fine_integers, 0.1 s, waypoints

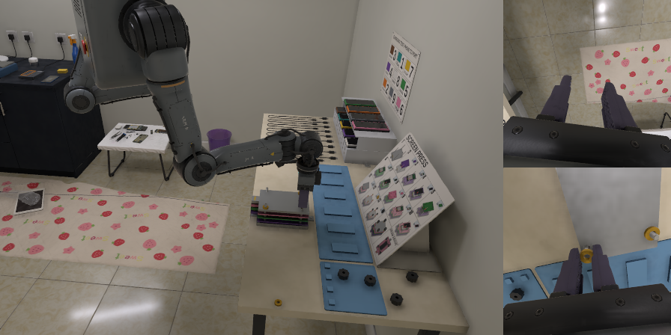R 454 -288 106, 0 0 -100, 59 81 0, 18. L 244 292 188, 1 -1 -100, -65 76 -2, 44. Base. Camera -183 -1075 828, 42 75 -52, 88 -47 3
45437,-28844,10619,9701,29871,-76,1793,24430,29188,18761,-10891,29386,-250,4377,0,0,0

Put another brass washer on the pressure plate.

45386,-28893,9136,9493,29923,-48,1093,24440,29178,18764,-10686,29443,-257,4377,6,45,0
